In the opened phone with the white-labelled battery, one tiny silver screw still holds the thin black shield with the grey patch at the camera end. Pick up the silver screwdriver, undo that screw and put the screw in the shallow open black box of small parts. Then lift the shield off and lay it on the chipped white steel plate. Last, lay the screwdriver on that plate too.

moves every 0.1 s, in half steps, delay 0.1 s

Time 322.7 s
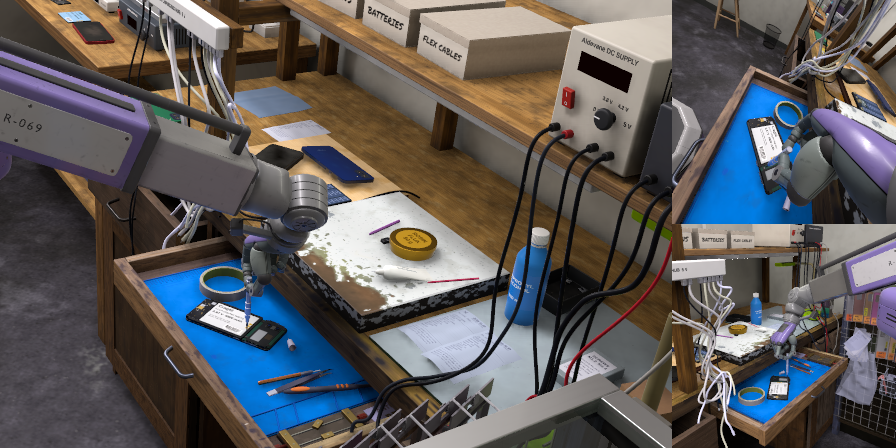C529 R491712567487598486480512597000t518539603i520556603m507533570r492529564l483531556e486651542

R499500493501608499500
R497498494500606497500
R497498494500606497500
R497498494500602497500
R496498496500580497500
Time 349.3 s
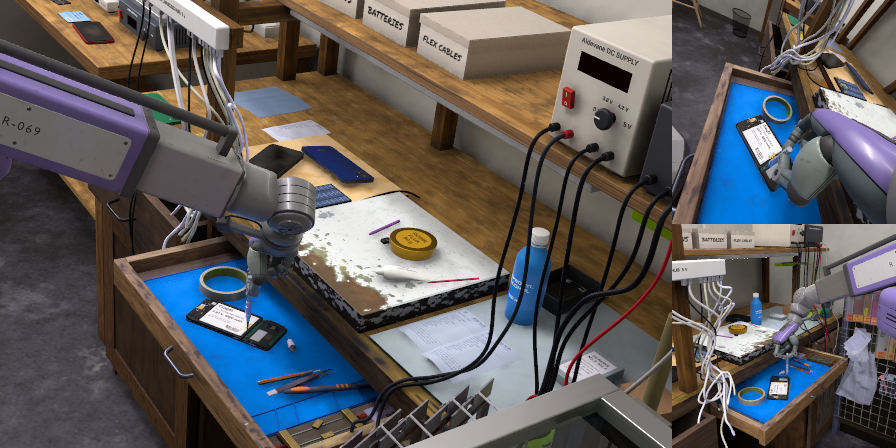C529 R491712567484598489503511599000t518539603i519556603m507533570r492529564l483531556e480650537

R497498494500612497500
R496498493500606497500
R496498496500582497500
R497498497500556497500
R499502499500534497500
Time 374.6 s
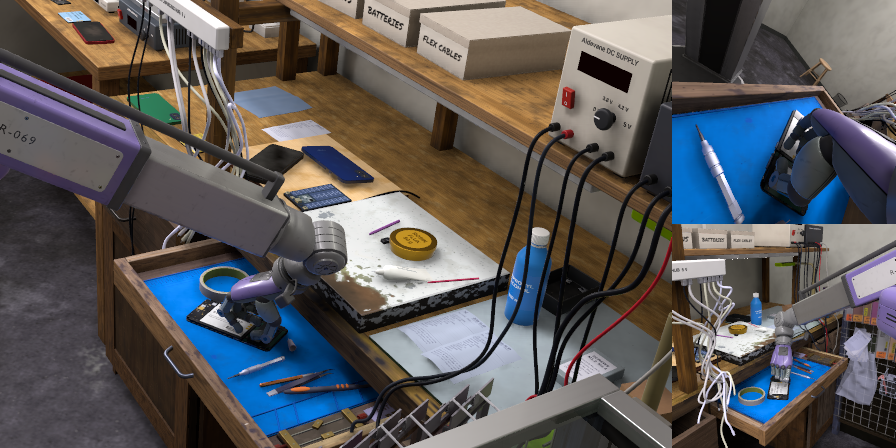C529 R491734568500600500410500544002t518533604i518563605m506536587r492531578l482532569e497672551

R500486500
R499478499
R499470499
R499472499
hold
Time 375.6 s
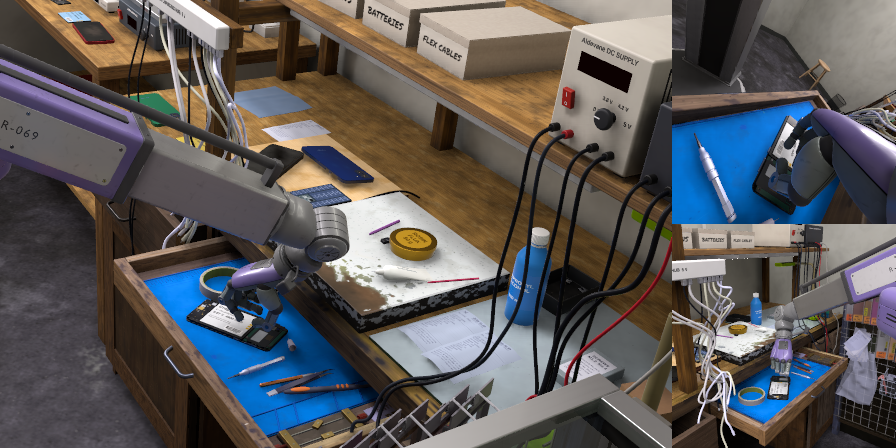C529 R491728568500600500410500544003t518532604i518564605m506537587r492531578l482532570e497667551

R509494489504510499500
R513502484503514497500
R517506483503516497500
R516506482503518497500
R516504482503516497500
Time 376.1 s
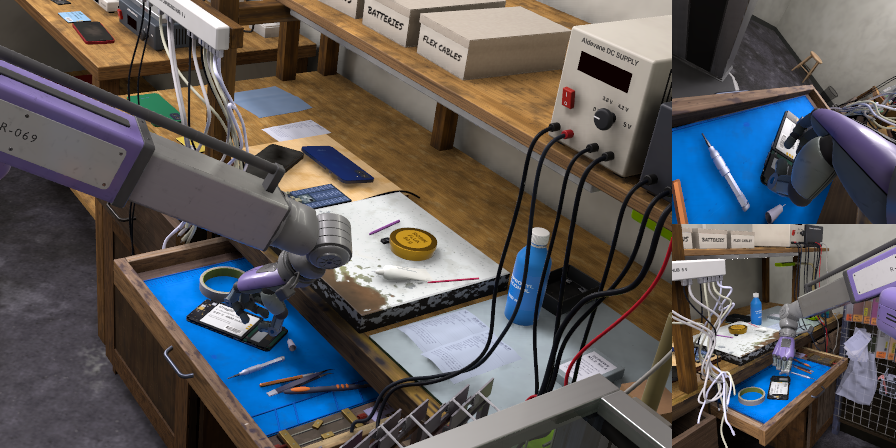C529 R494728565502600502415500553004t518531604i518564605m506537587r492531578l482532570e497666546

R513500484503516497500
R513498484503514497500
R511498486501512499500
R510500487501512499500
R510502487503512497500
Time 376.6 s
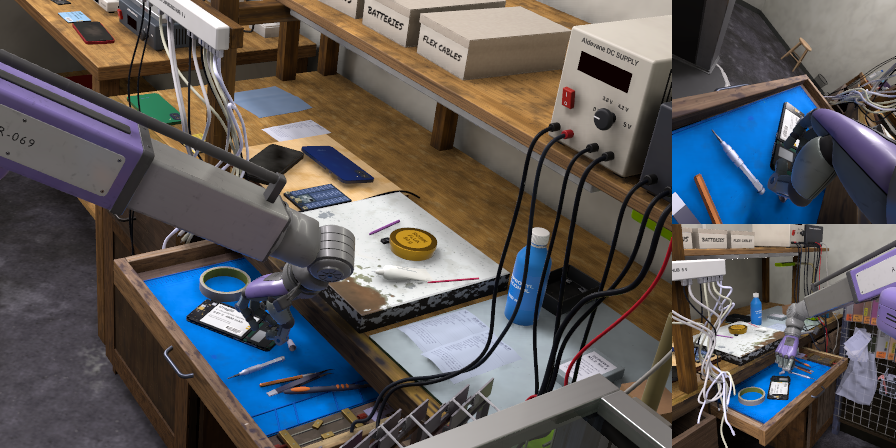C529 R498728561503600503423500563004t518531604i518564605m506537587r492531578l482532570e498666539

R510504487503512497500
R513504484503514497500
R514504483503516497500
R516500482503516497500
R516498482503516497500
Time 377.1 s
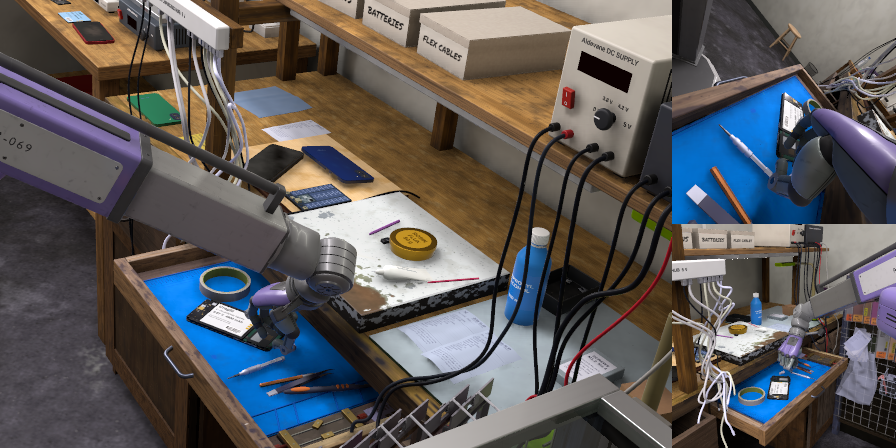C529 R501729558506600505431500573004t518531604i518564605m506537587r492531578l482532570e498667533

R516498485503516497500
R511502486503514497500
R507508490
R503512494
hold
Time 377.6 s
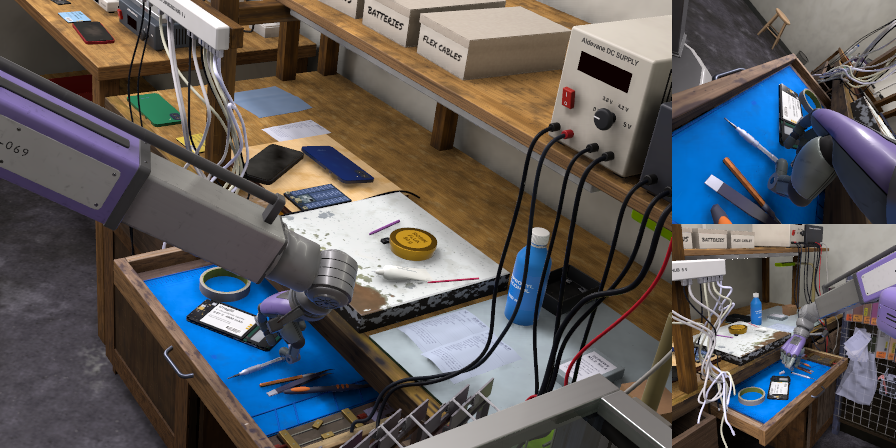C529 R505731554508599506439500579004t518531604i518564605m506537587r492531578l482532570e498668527

R499502499
hold
hold
R492504494491500511500
R487512490483500523500
R490516490484500521500
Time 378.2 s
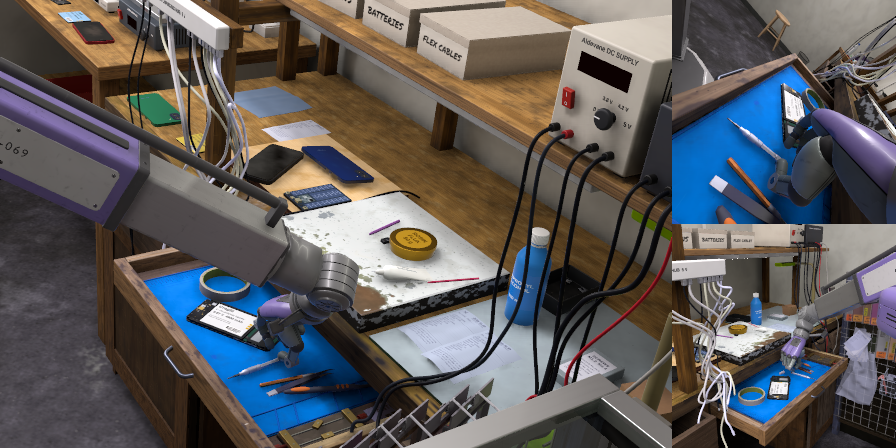C529 R504732554504600503439500579004t518531604i518564605m506537587r492531578l482532570e499670528

R494516494491500511500
R494514497
R497512500
R499508499
hold
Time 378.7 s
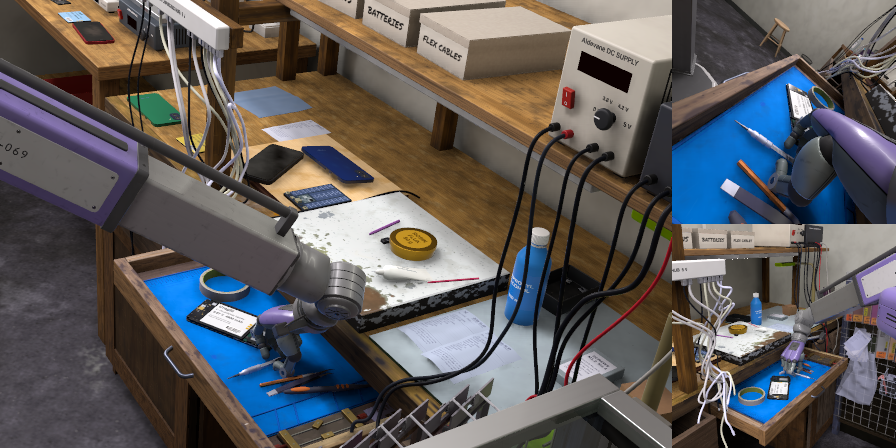C529 R502736553496600497439500579004t518531604i518564604m506537587r492531578l482532570e503674530

hold
Rt500503500i500497500
Rt500505500i500496500
hold
Ri500496500
Ri501496500
Rt500502500
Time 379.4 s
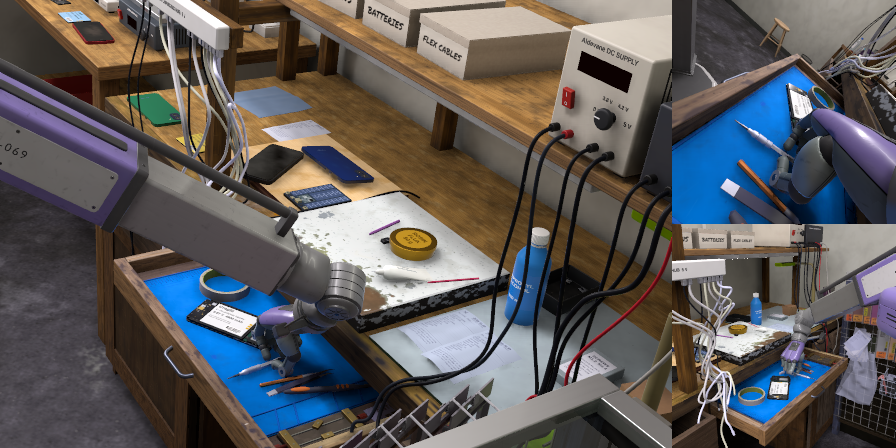C529 R502736553496600497439500579000t518535604i519560604m506536587r492531578l482532570e503674530

R499500499500500500500t500502500i501496499
Rt500503500i500496499
Rt500504500i500496499
Rt500500499i500499500
Rt501502498i501497498m501499498r500500497l500500499
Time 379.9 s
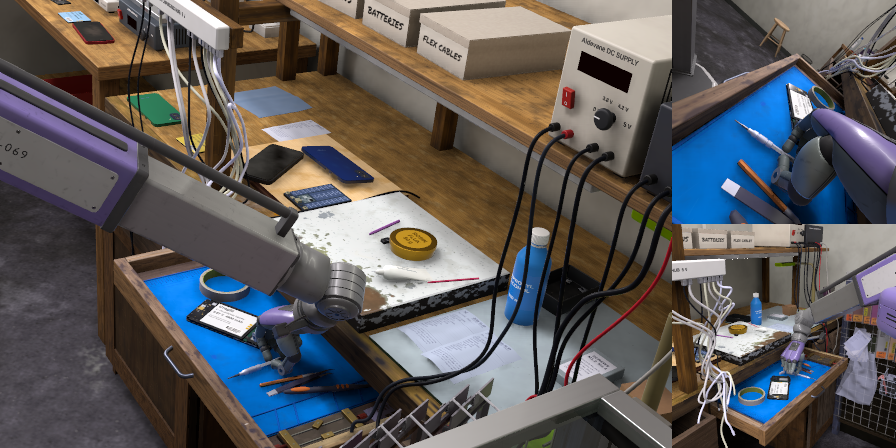C529 R502736552496600497439500579000t517537604i519556603m506536587r492531578l482532570e503674530

Rm501498496r500499496l501499497
R499496499t500504499i500496498r500499496l501499496
R499490499m500498496r500499496l501499496
R499484499m500498496r500499496l501500497
R497478497t501505498i501496498m500499496r500499496l501500497
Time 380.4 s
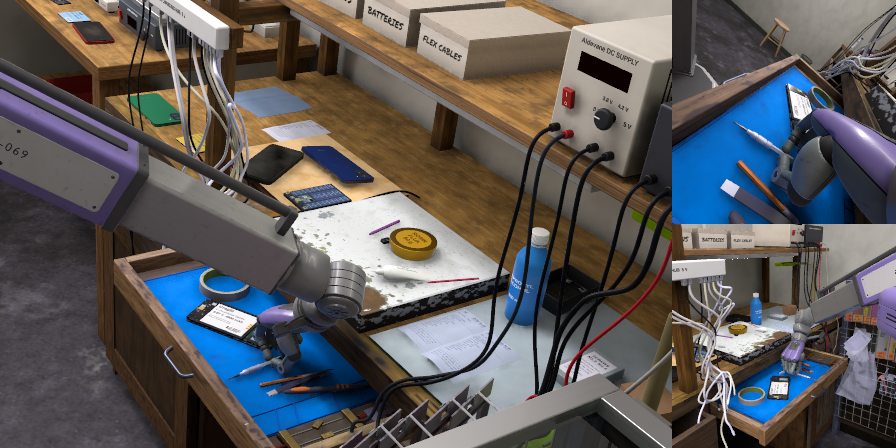C529 R502735553496600497439500579000t518538604i519555603m507534582r492530574l483531565e502674530

R494476494500494500500t501506497m500499496r500499496l501500497
R493474490500480497500i501495497m500499496r500499496l501500497
R494480486501466496500t500507496i501494497m500499496r500499496l501500497
R497488486501456493500m500499496r500499496l501500497
R497498486501452493500m500499496r500500496l500500497
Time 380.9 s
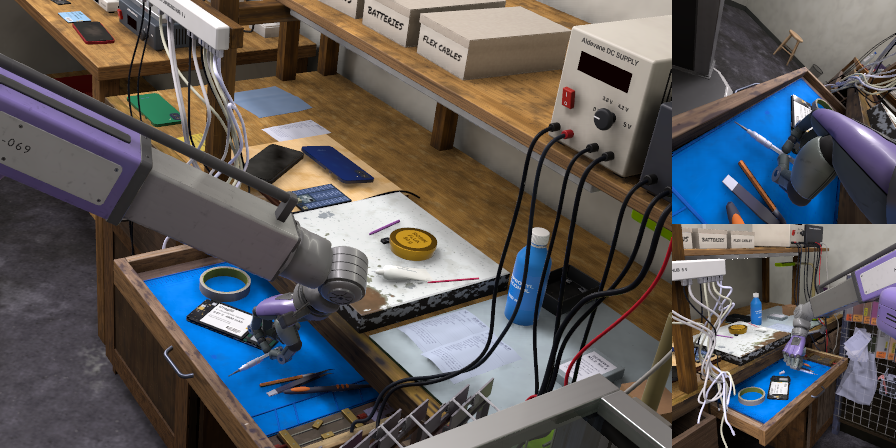C529 R501730550499600497427501568000t518538604i520554603m507532576r492529569l483531561e503669531

R497500486500450494500
R499498484500450494500m500500497r500500497l500500498
R499498484500450494500
R499498484501452493500m500501498r499500497
R499498484501452493500
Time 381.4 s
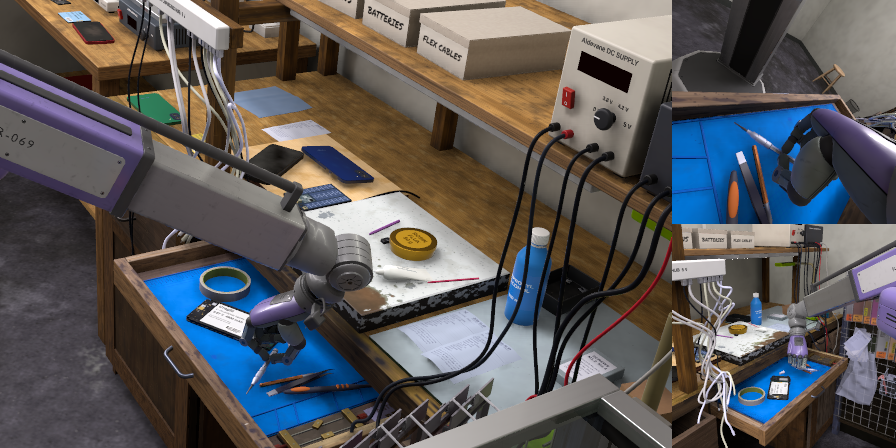C529 R501731547505600499405505531000t518538604i520554603m507532572r492528565l483531557e504668536

R497500486500454494500
R499502487500456494500
R499508490500466494500
R500512494
R499512499
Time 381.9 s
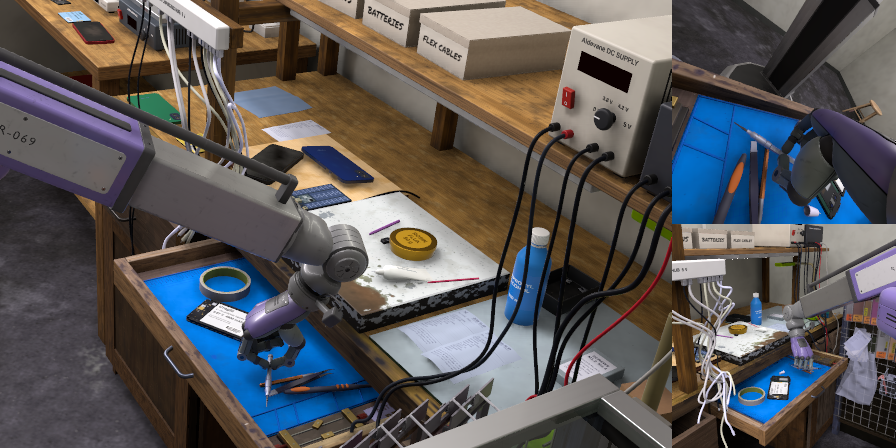C529 R501732544510599503401510496000t518538604i520554603m507533571r492528564l483531557e502667541

hold
hold
hold
R499502499
R499506499
hold
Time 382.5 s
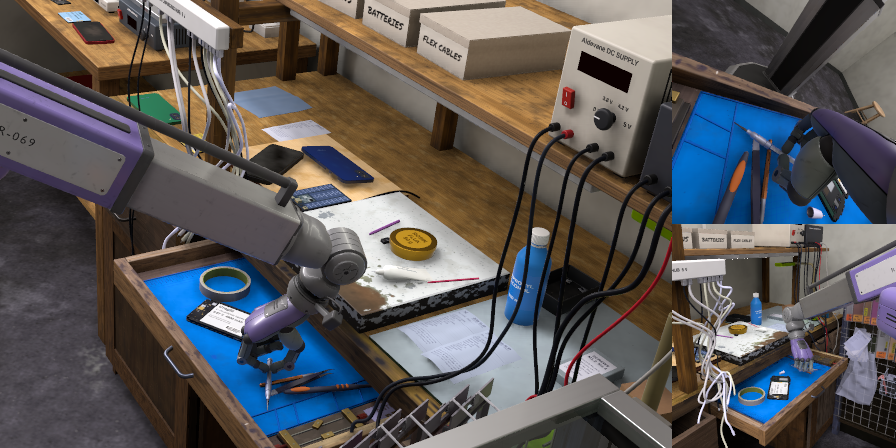C529 R501733544510599502401510496000t518538604i520554603m507533571r492528564l483531557e502669542

hold
hold
hold
Rt500504497i500497498r500500499
Rt500501500i500499500r500500499
Rt500499500i500501500r499500500
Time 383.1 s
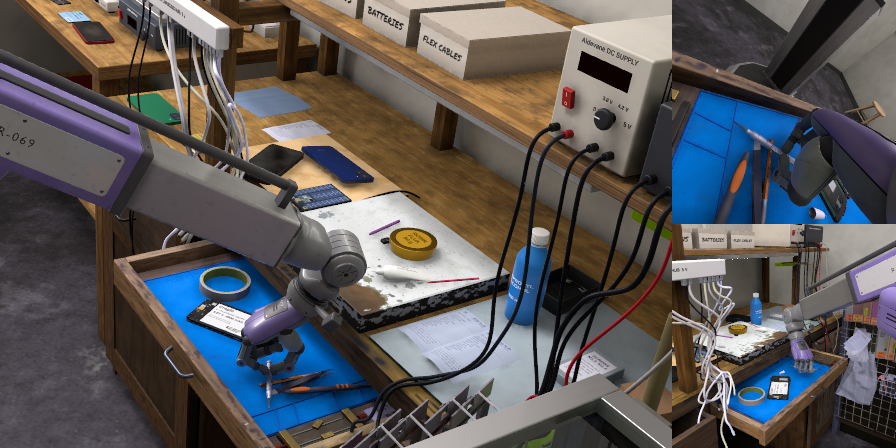C529 R501734544510599502401510496000t517538604i520554603m507533571r492528564l483531557e502670542

Rr499500500
Rt500499500i500501500r499500500
Rt500498500i500501500r500500499
Rt500495500i499505501
Rt500493501i499508502m500500506r500500503l500500506
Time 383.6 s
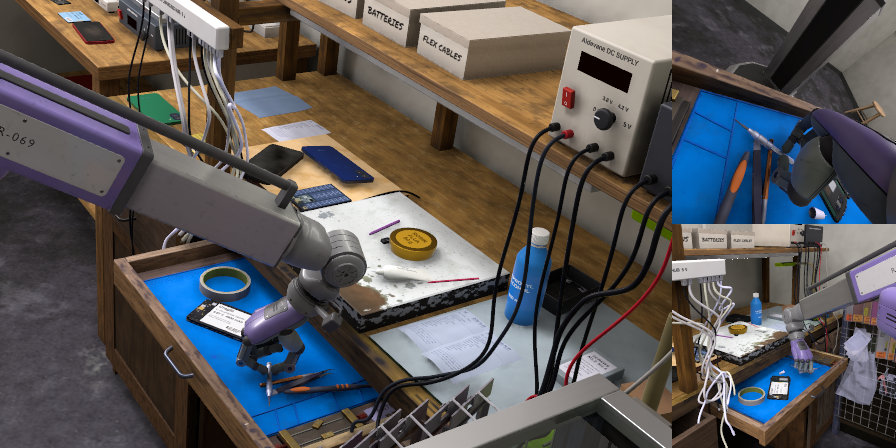C529 R501734544510599502401510496000t517537604i519556603m507533571r492528564l483531557e502670542

Rt500495501i499507501m500501505r500502509l500500505
Rt500499500m500502510l500501507
Rm500501505r500501505l501500507
Rm500501504r500502506l500501508
Rm499501503r500501503l500500502
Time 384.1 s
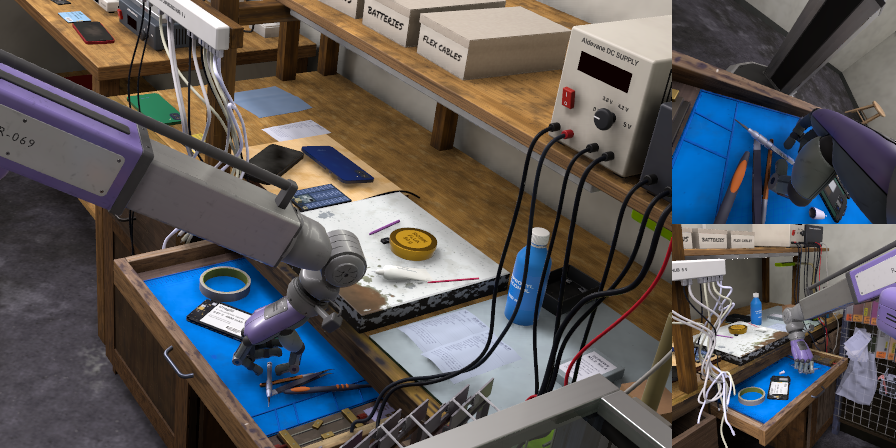C529 R501734544510599502401510496002t517531605i518564605m507534579r492530573l482531564e502670542

Rr500501503l500501502
Rm500501503l500501502
Rm500501503l500501504
Rm500501503
Rm500501503
R500502506490500499500m500501503
R500504514480500494500
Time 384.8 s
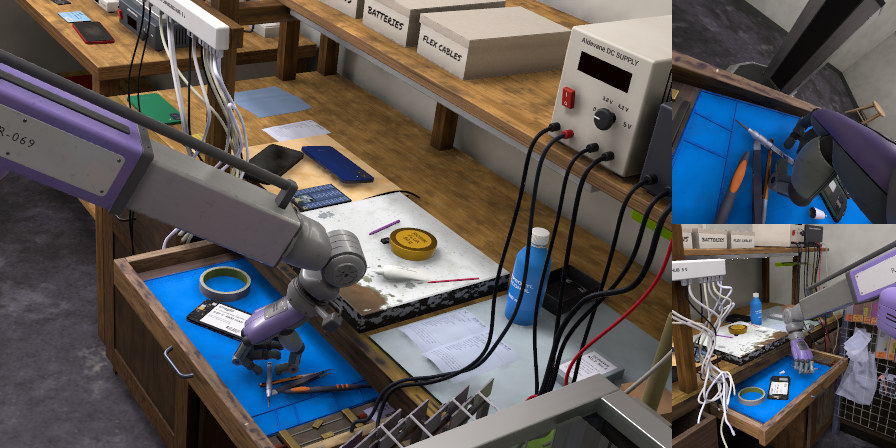C529 R501734544510599502401510496003t517532604i518564605m506536585r492531578l482532570e502670542

R499508518476500493500
R497508517477500494500
R499506510486500497500
hold
hold
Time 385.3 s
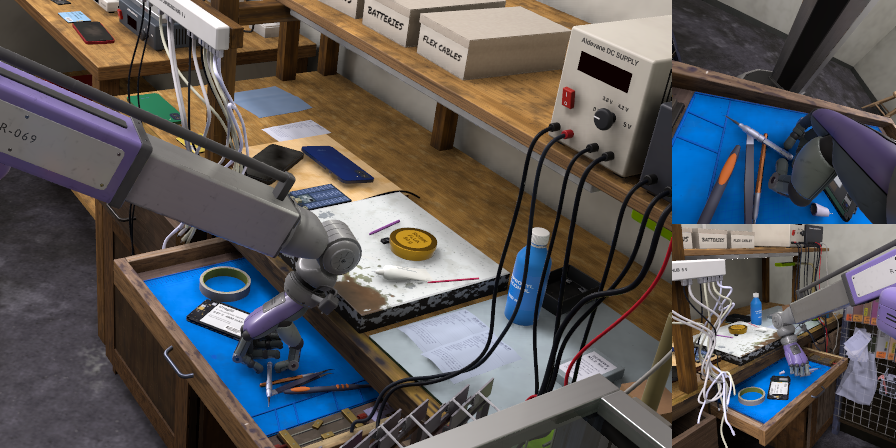C529 R501736547514598485401513494003t517532604i519563604m506536587r492531578l482532570e501672552

Rt500502500i499499501
Rt500505500i500496500
hold
Rt500504500i500496500
R499500499i500496499
Ri501496499
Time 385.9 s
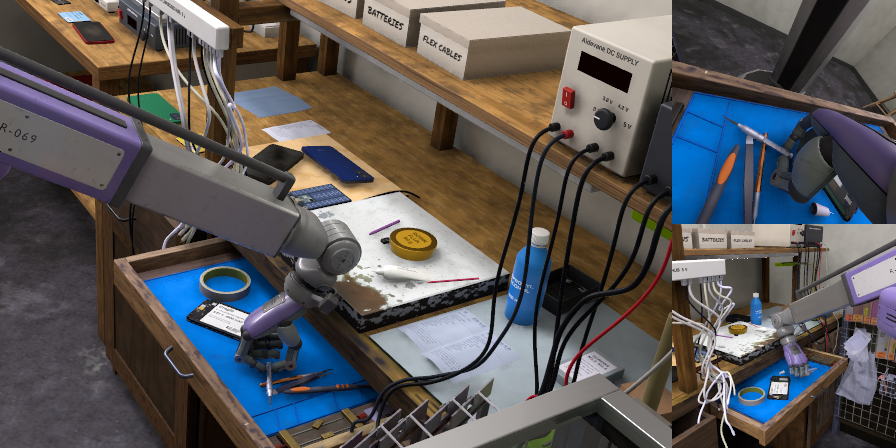C529 R501736547514598485401513494000t517537605i519559604m506536587r492531578l482532570e501672552

Rt500499498i500499499m500500499
Rt501502497i501498498m500499497r500499497l501500498
Rt501504497i501497498m500498496r500499496l501499496
Rm500498496l502499496
Rt500505498i500495498m500498496r500499496l502499496
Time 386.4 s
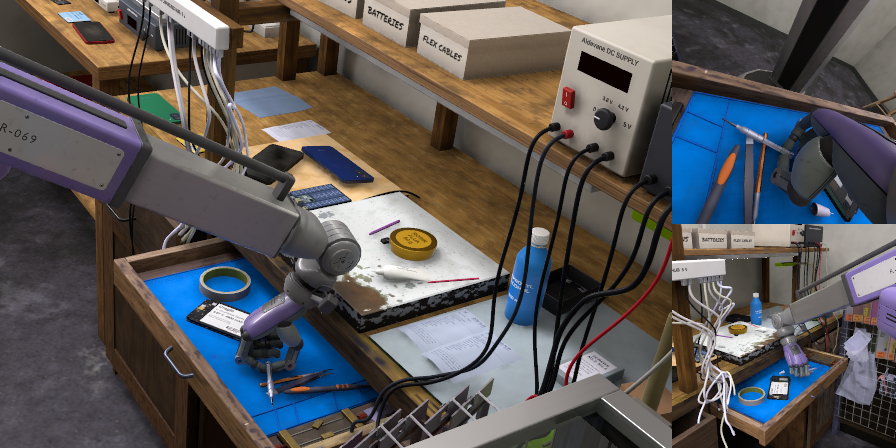C529 R501736547514598485401513494000t518537603i520557603m507535584r492530576l483532568e501672552

Rm500498496r500499496l501499496
Rm500499496r500499496l501499496
Ri501495498m500499496r500499496l501499496
Rt501504498i501496499m500499496r500499496l501500497
Rt501503498i501497499m500499496r500499496
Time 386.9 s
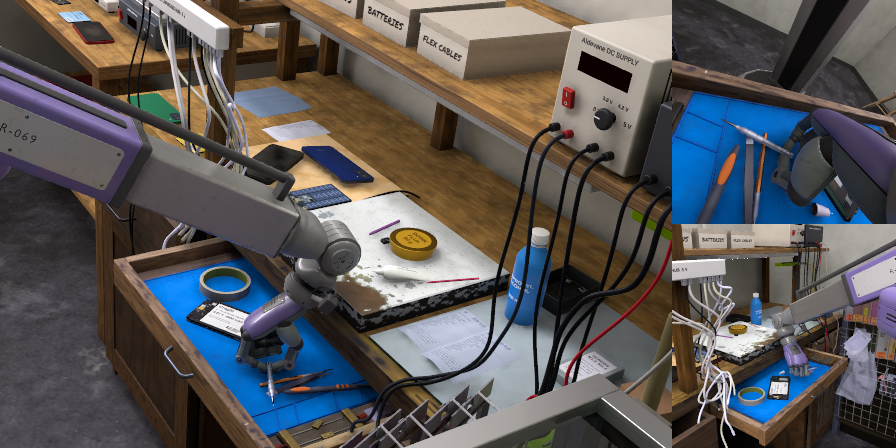C529 R501736547514598486401513494000t517538604i519556603m507533578r492529571l484530561e501672552

Rt500502499i500498499m500500497l500501499
Rr499501498l500501501
R499496499500502500500t500501499i500498499m500501501r499501499l500501503
R499490499501504501500m500501503r499501501l500501504
R500482497501504504500i500499499m500501504r500501502l500500504
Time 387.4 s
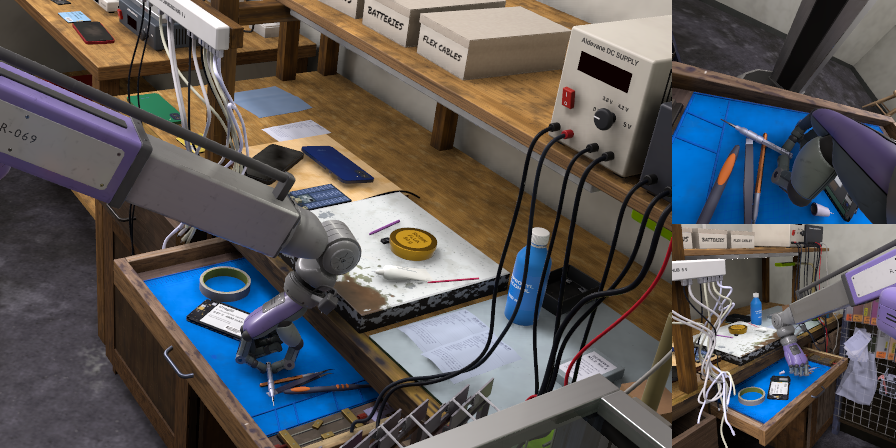C529 R501736547514598485401513495000t517537604i519557604m507533575r492529569l483531561e501672552

R500476494500504506500m500501504l500500504
R501472493499502504500m500501503r500500501
R500468492494500503500m500501503r500500501l500501503
R500468489490500504500
R500468486486500503500t500500499
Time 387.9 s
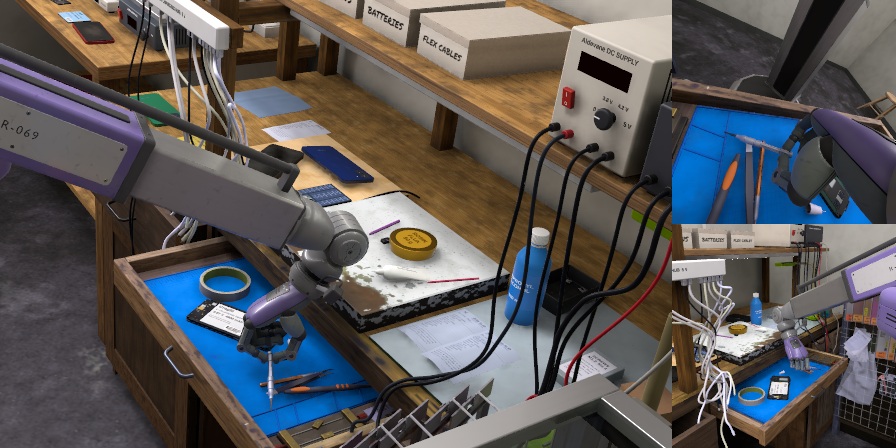C529 R502729546510598483401510496000t518537604i519557604m507534580r492530573l483531564e503668551

R503470483486502503500m500500501l500500502
R501472482483500503500
R501478484486500503500
R500486492t500501500
Rr499500500
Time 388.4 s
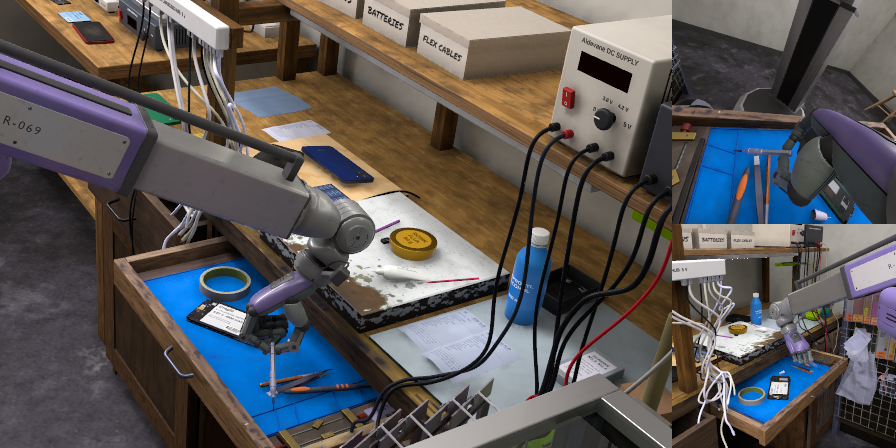C529 R502723542508596472400507496000t518537603i519557603m507534581r492530573l482531566e504664553

hold
hold
R500492492497500497500
R501486484496498493500
R502480479494498494500
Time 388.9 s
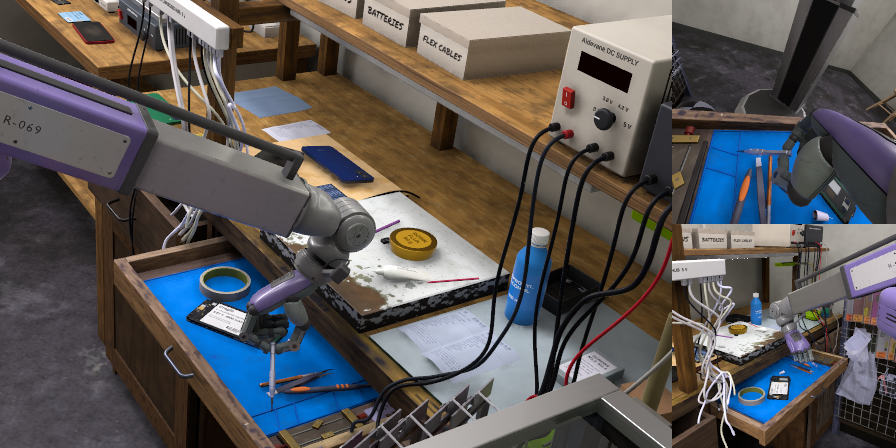C529 R502722541509595470400508495000t518537604i519557603m507534581r491530574l482531566e504664552

R500480477
R502482476496500499500
R500484475496500499500
R502486473
R502488473
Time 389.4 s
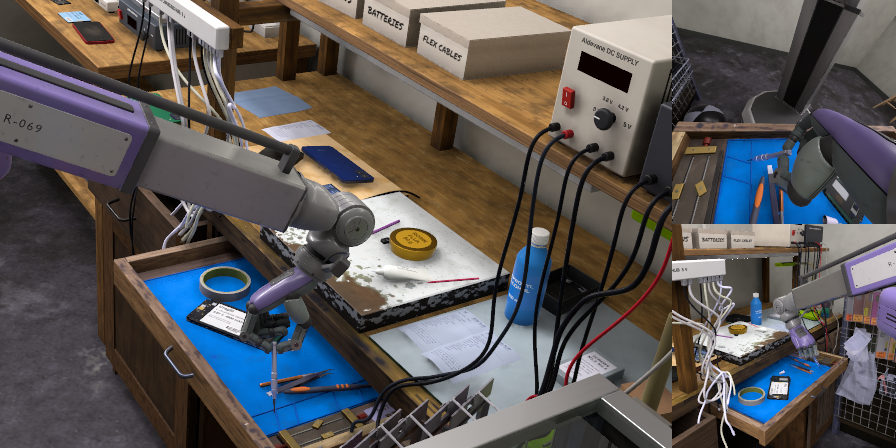C529 R503718535511594467401510494000t518537604i519557603m507534581r491530574l482531566e503660549

R503490475
R502492476
R502494479
R501494482
hold
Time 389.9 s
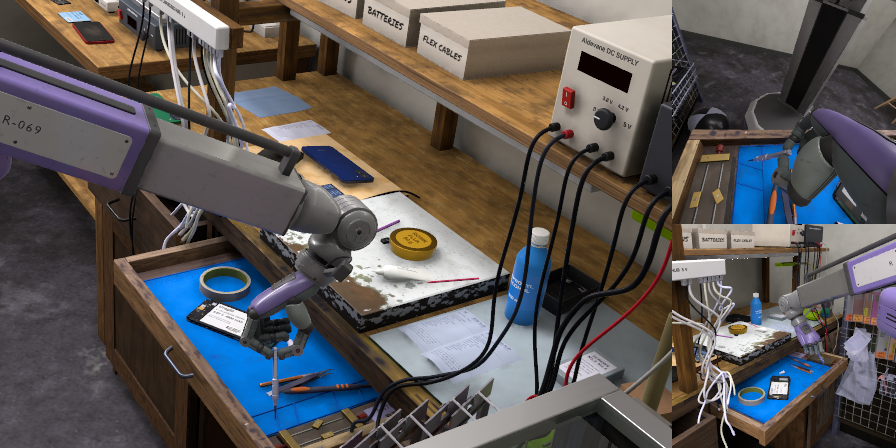C529 R504716529511594467401510494000t518537604i519557603m507534581r491530574l482531566e503658544

hold
hold
R499492499
R499484499
R496480501503506497500
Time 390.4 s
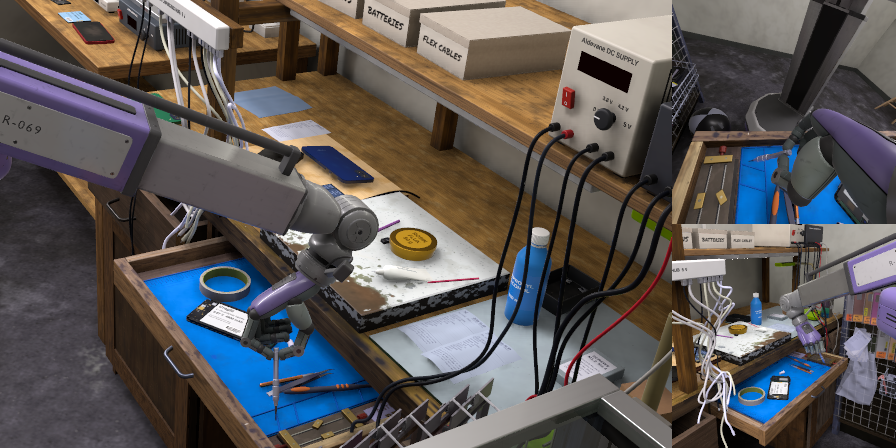C529 R504715528511594467401510494000t518537604i519557603m507534581r491530574l482531566e503658543

R493482507507514496500
R490490513510520496500
R489496517513524496500
R487496518514526494500
R487494518516526493500
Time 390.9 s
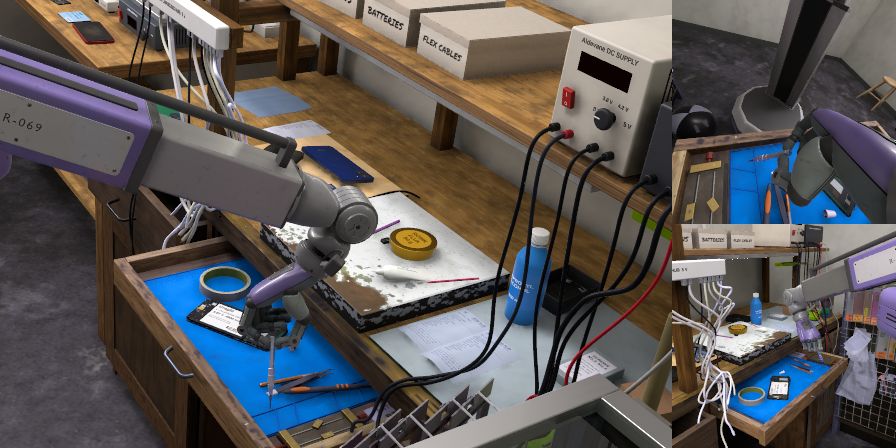C529 R502713532510595472401513510000t518537604i519557603m507534581r491530574l482531566e502653541

R489494520516528493500
R490492518514526494500
R491492517513526496500
R491490517513524496500
R491490514513524496500
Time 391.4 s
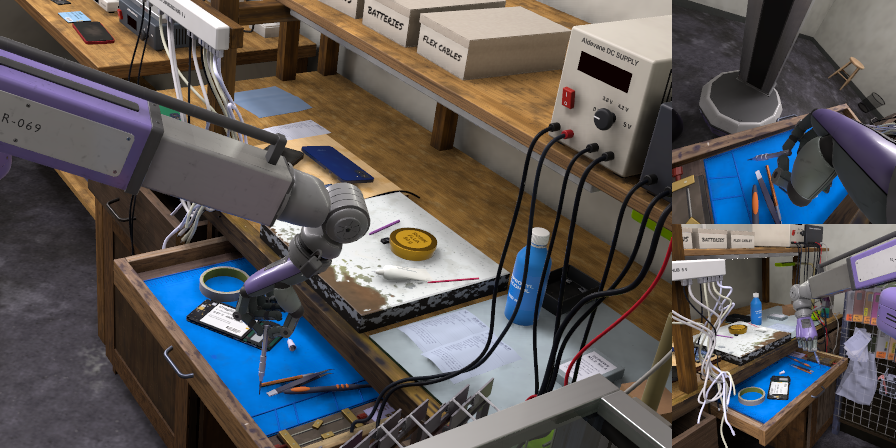C529 R499711537509598481407515534000t518537604i519557603m507534581r491530574l482531566e499650535

R491490514513522496500
R493492510513522496500
R493492510513520496500
R493496507511520494500
R494498508510522496500
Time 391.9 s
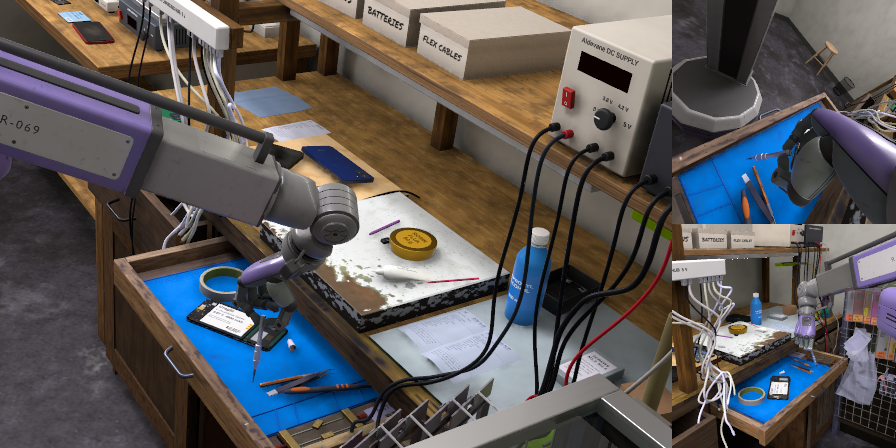C529 R498710541510599490416514553000t518537604i519557603m507534581r491530574l482531566e495648530

R494500508511524494500
R496498510514524494500
R494498511514524494500
R496498513514526494500
R496498513514526494500
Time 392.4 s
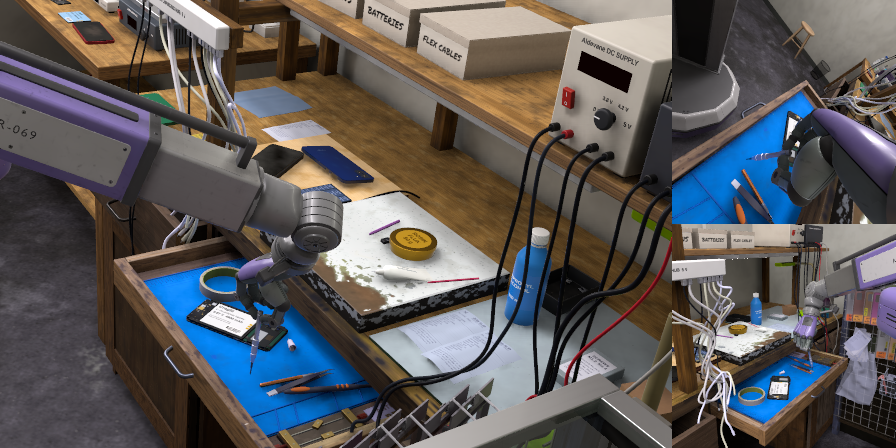C529 R497710544513599498430511570000t518537604i519557603m507534581r491530574l482531566e490647525

R497496514516526493500
R499496513516528493500
R499496513516526493500
R500502511513522493500
R500506508510518496500
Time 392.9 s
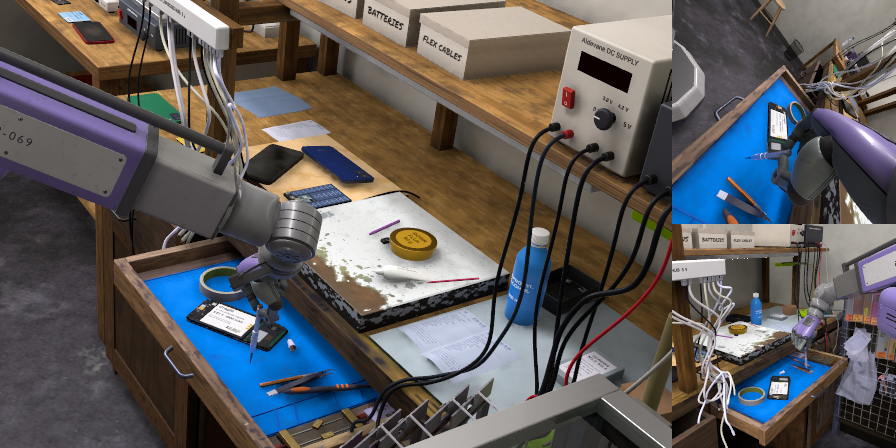C529 R497709548519598506448504586000t518537604i519557603m507534581r491530574l482531566e483648520

R499512504506512497500
R499514501
R499510499
hold
hold
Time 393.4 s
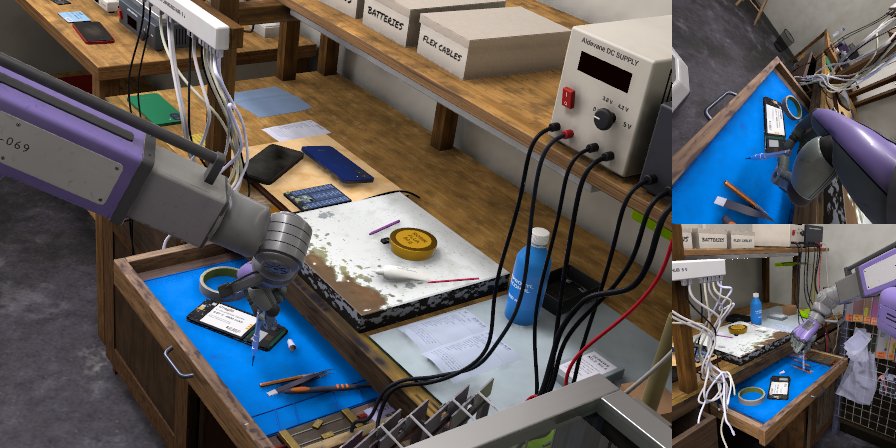C529 R497712549521597508455502589000t518537604i519557603m507534581r491530574l482531566e480651519

hold
R499506499
R499512499
hold
R499502499
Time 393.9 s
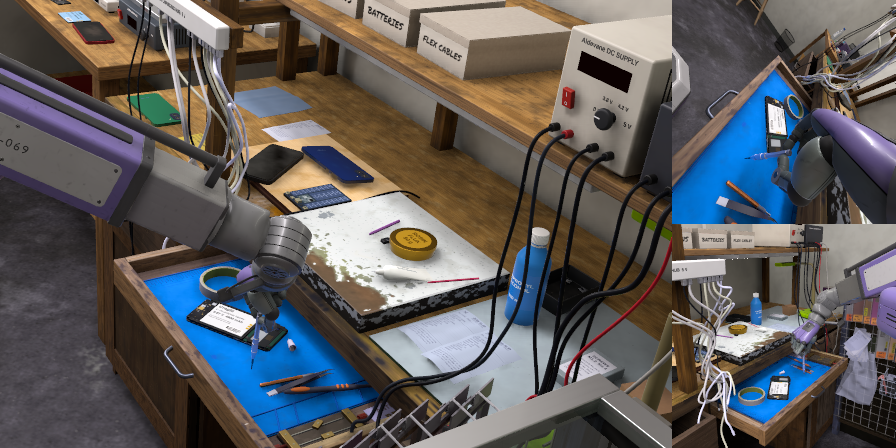C529 R497714549521597508455502589000t518537604i519557603m507534581r491530574l482531566e480653519

R493500496503500497500
R489502491
R490502493494500506500
R496502496484500518500
R500502500480500528500
